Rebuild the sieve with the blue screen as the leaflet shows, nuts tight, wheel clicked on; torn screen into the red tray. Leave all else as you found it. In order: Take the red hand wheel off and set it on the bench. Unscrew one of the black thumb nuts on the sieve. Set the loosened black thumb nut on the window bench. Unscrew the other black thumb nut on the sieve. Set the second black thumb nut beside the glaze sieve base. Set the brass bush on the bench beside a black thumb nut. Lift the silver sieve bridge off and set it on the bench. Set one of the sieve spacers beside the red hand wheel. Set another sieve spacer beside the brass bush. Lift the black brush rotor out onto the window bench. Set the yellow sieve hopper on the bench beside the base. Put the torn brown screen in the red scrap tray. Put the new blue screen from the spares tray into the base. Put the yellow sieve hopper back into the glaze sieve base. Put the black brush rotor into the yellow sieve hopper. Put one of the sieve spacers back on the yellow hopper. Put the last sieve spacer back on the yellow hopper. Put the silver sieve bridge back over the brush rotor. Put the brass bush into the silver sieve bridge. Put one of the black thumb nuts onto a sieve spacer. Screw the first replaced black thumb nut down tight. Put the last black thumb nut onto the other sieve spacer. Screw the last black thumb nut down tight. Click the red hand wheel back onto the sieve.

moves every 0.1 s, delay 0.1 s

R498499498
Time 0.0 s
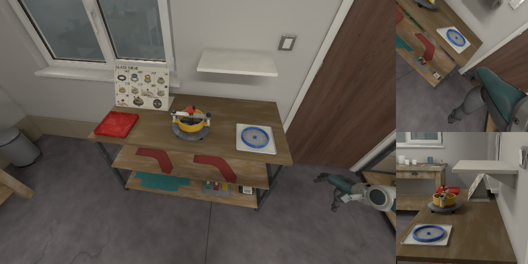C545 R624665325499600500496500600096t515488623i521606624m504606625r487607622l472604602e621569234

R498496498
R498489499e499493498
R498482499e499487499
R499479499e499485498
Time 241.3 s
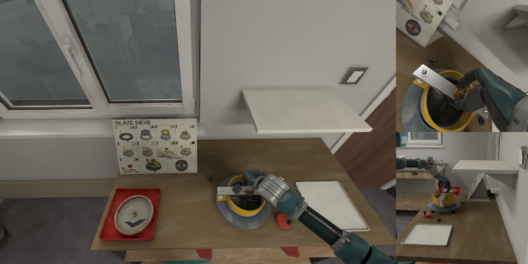C545 R549670335500600500498500600025t514524625i523564626m506566625r490543556l478541551e601611246

R500496499t500498500i500502500m500502500
R499486499t500496500i500504500m500504500
R498475500t500492500i500513500m500509500r500499502l500500503
R495465503501497499500t501494500i500511500r500498506l500499503
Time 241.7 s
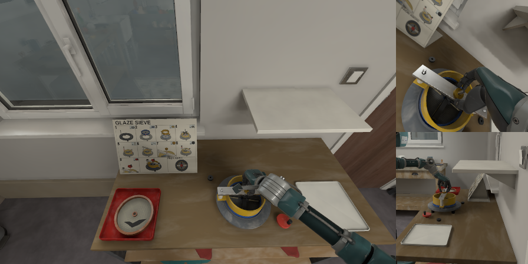C545 R549668335500600499498501600030t514522625i523566626m506568625r490543556l478541551e602611246

R489466507500494500500t501497500i500507500r500499504l501498506
R478486517500492500500l500499504
R468510526500491500500r500500502l500500503
R461525530500490500500l500500502
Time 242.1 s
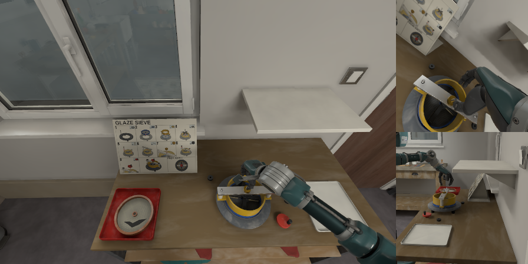C545 R545657338500600500492500600044t515517624i524577626m506576625r490541561l478540556e602609252

R461527531500490500500r500500502
R463529530501491500500r500500502
R464531529501491500500r500500502l501500501
R465533528501491500500
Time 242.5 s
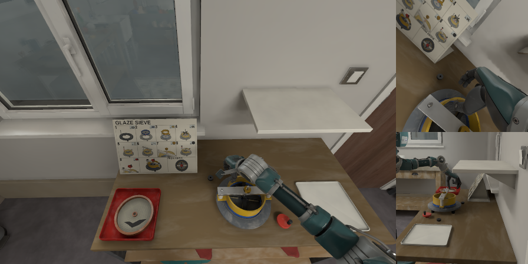C545 R530668351500600499478501598044t515517625i524577626m506576625r490541563l478540558e589618263

R466535527501491500500r500500502
R470540524501491500500r500499501l500499501
R475542519501491500500
R485534511501493500500r500499501
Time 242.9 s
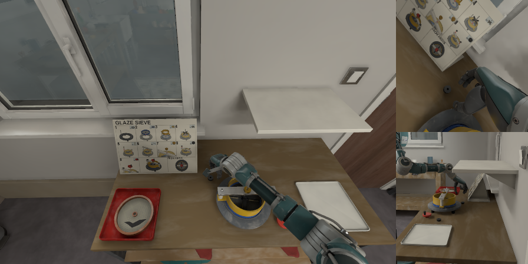C545 R516684363500600499464501593044t515517625i524577626m506576625r490541565l478539559e571623275

R493523505501495500500
R499512500
R499506499
hold
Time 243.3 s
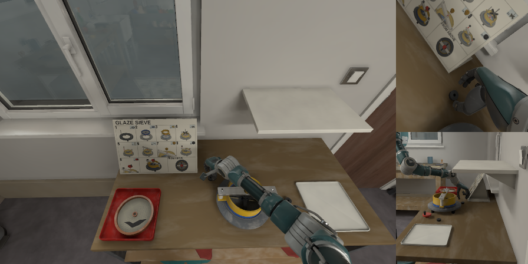C545 R513693365500600500459500591044t515517625i524577626m506576625r490540566l478539560e568623277

hold
hold
R500506499t500503500i500496500m500497500
R500513499t500505500i500494500m500495500
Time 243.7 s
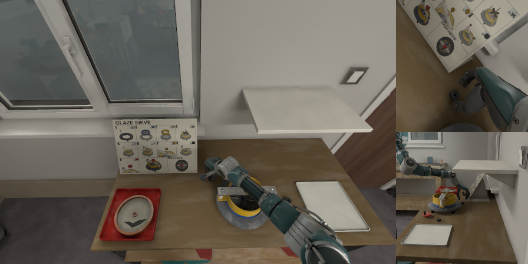C545 R513693365500600500459500591044t515517625i524576626m506576625r490540566l478539560e568623277

R499518498t500505500i500494500
R499516499t500505500i500494500m500495500
R499511499t500505500i500494500m500495500
R500505499t500505500i500494500m500495500
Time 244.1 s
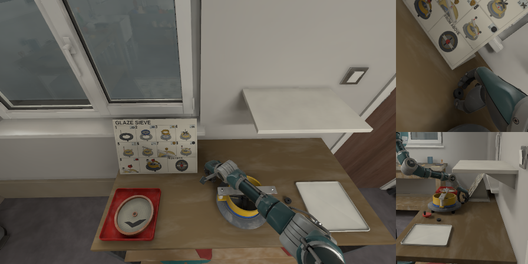C545 R513700365500600500459500591032t515523625i524569626m506570625r490540566l478539560e565625277

R500502499t500505500i500494500m500495500
Rt500505500i500494500m500495500
Rt500502499i500498499m500500499
Rt500507498i499496498m500498499r500500499l501501499
Rt501513496i499494498m500496498r500500497l501500497
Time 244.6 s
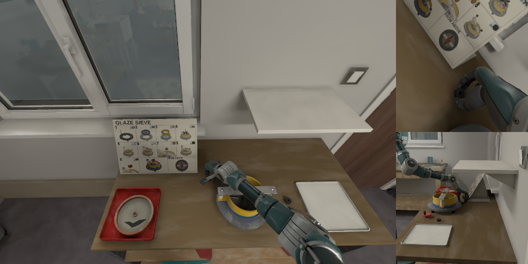C545 R513701365500600500459500591024t515526625i524564626m506565626r490540566l478539560e565625277

R499500499t501516496i499492498m500494498
Rr500500497l501500497
R499495499m500494498r500500497l501501497
R499485499
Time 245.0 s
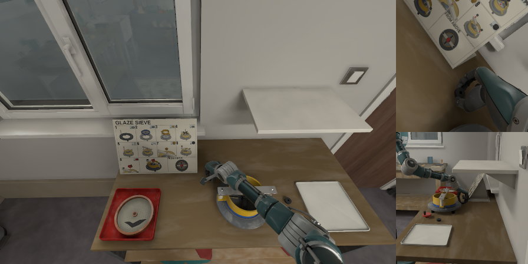C545 R513701365500600500459500591022t515528624i524564626m507566625r490540563l479539556e565625277

R500471496500496500500t502514497r500500497l500500498e518491501
R501458490500490500500r500501497l500500498e530484502
R504453481500485500500
R507454472500483500500t502514496r500501497l500501498
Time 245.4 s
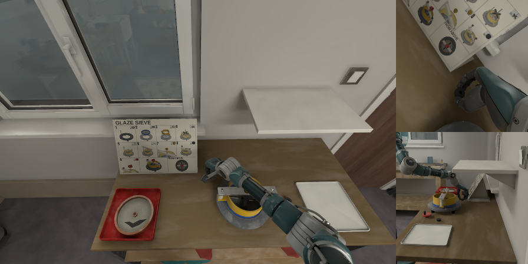C545 R514689363500600501451500587022t515528624i524564626m507566625r490540559l479540554e575620276

R509458465500483500500
R509459462499483500500
R509460462499483500500i498491497r500501499l500501499
R509460463499483500500
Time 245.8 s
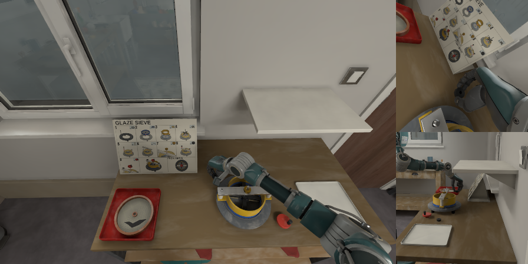C545 R517672350500600501433499574022t515528624i524564626m507566625r490541557l478541552e591611271

R509464464499483500500
R508472466499482500500r500501499
R507486473499484500500
R503502484499487500500
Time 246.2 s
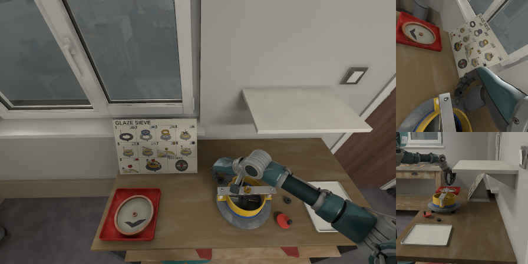C545 R521660338500600501419499559022t515528624i524564625m507565625r490542556l478541551e600604268

R500509493499492500500
R499508498
hold
R499501498
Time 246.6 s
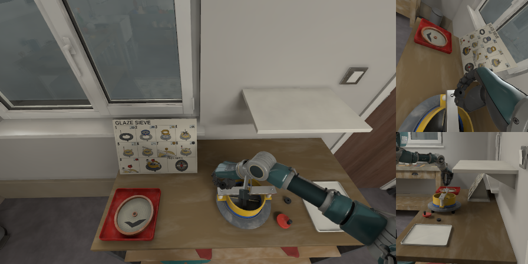C545 R522661334500600501412500548022t515528624i524564625m507565625r490542556l478541551e601602267

hold
hold
hold
R499503499
R498506498
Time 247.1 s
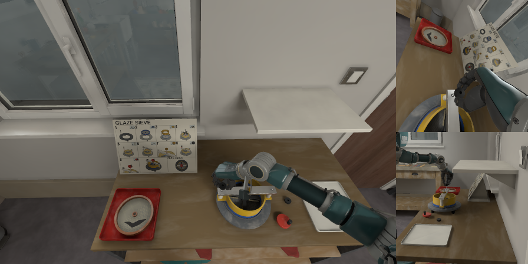C545 R522662334500600500412500548022t515528624i524564625m507565625r490542556l478541551e601602267

R498507497500499500500
hold
R499501499
R499500499
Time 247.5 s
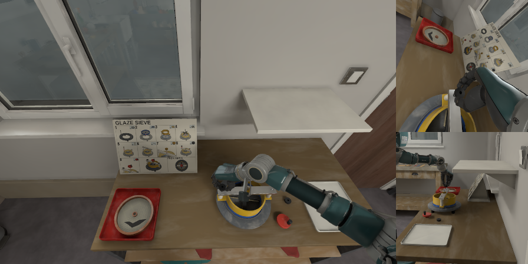C545 R522664333500600500412500547022t515528624i524564625m507565625r490542556l478541551e601603267

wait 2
R499500499
R499502500
R499504500
R499505499
R499505499
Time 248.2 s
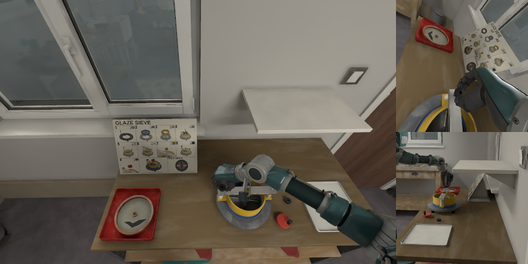C545 R522666334500600500412500547022t515528624i524564625m507565625r490542556l478541551e600604267

R499505499
R499505499
R499506499
R499505499
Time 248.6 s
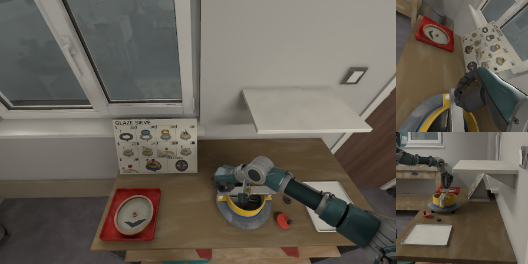C545 R522668334500600500412500547022t515527624i524563625m507565625r490542556l478541551e600604266

R499499499
hold
hold
hold
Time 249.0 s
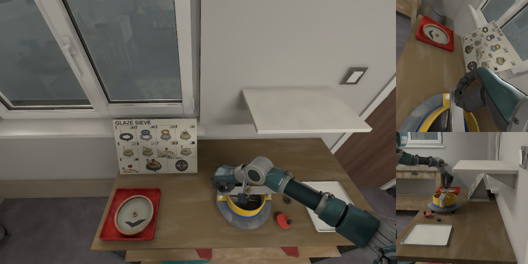C545 R522668334500600500412500547022t515527624i524563625m507565625r490542556l478541551e600604267

hold
hold
R499500499500502500500
R499500498500518500500
R499501498500536500500
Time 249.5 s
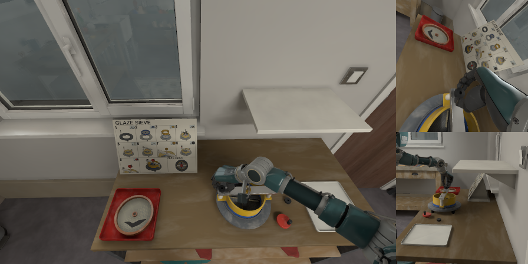C545 R522668334500600500416500554022t515527624i524563625m507565625r490542556l478541551e600605265

R499501498500547500500
R498501498501550500500
R499501499501544500500t504514496i498492498m499494498r499501500
R499501499501526499500
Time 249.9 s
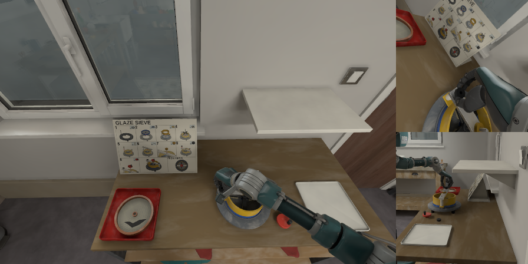C545 R522668334499600500459500591022t514528624i524563625m507566625r490542556l478541551e596613258

R499501499500509499500
hold
hold
Rt501508498i499495499m500496499
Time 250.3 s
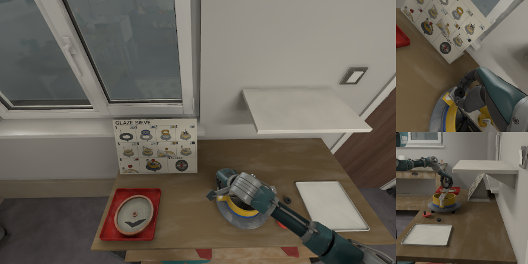C545 R522668334500600500473499596022t516528624i523564626m506565625r490543556l478541551e592619256

Rt500501500i500499500m500499500
R499500498499500499500t500499500i500501500m500501500
Rt500499500i500501500m500502500
Rt500498500i500502500m500502500
R499501499500500500500t500498500i500502500m500503500
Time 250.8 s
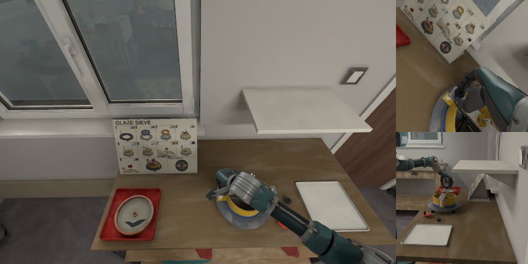C545 R522668334501600500473501596026t515526624i524566626m506567625r490543556l478541551e592619256

Rt500493500i500510499m500508500r500499502l500499501
R499499499t500492500i500512499m500510500r501497504l501497503
R499499499t500493500i500509500m500507500r500498506l501498505
Ri500503500r500500504l501499503
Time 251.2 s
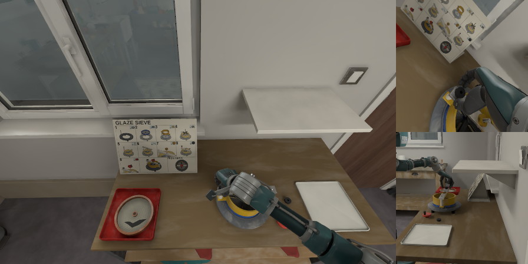C545 R522668334500600500473501596044t515518624i524577625m506577625r490540560l479539554e592619256

Rr500500503l500500502
R499500499r500500502l500500502
Rr500500502
Rm501500500r500500502
Rr500500502l501500502
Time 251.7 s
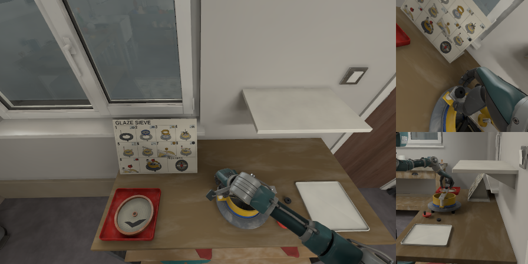C545 R522668334500600500473500596046t515517624i524577625m506577625r490541564l478539557e591619256

R498499502
R497499508r500500502
R492500511l500500501
R484500509
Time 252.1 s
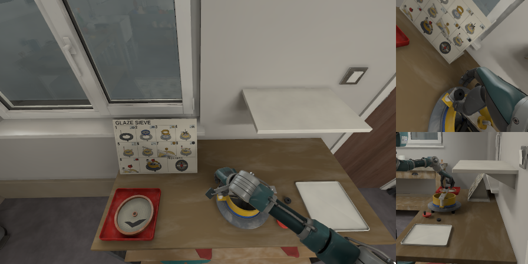C545 R521668336500600500473500596046t515517624i524577625m507577625r490541566l479539559e591619257

R481499510
R485499515
R495499520t501506500
R507500520t499507500
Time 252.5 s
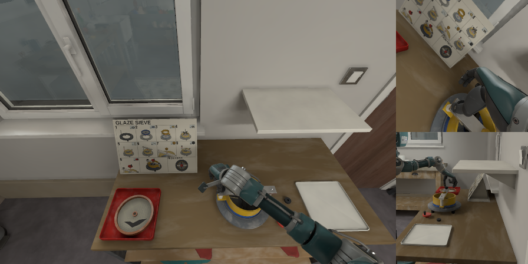C545 R516669342500600499473501596050t518512625i524577625m507577625r490541566l479539560e584622263

R517499514t497507500
R523499504t494505499
R522500492t492500499
R515501482t493496500
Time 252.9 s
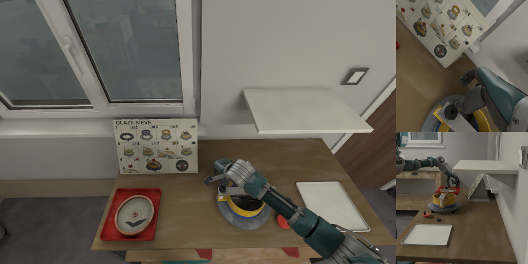C545 R522668345500600500473500596038t518524624i524577625m507577625r490541566l479539560e587620263

R504502477t495492501
R492501477t499490501
R482500484t501491501
R476500494t504493501
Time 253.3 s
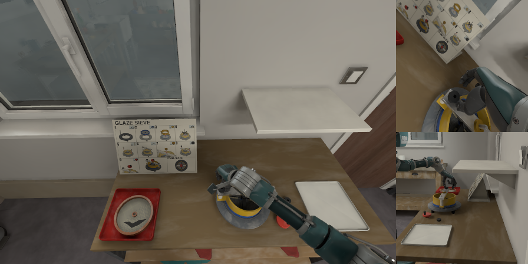C545 R521668338501600500473500596047t508516624i524577625m507577625r490541566l479539560e589620258

R478500506t507497501
R484500515t508502501
R495499520t507506500
R507499520t503509500
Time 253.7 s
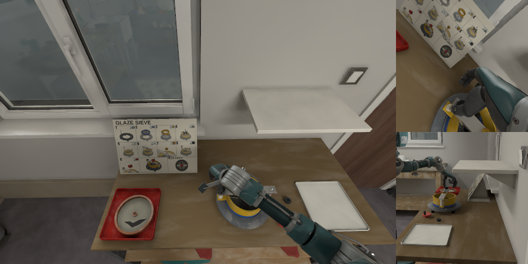C545 R516669342500600499473501596054t518508625i524577625m507577625r490541566l479539560e584622263

R516499514t500510499
R523499505t495509499
R523500493t491505500
R517501482t489498500
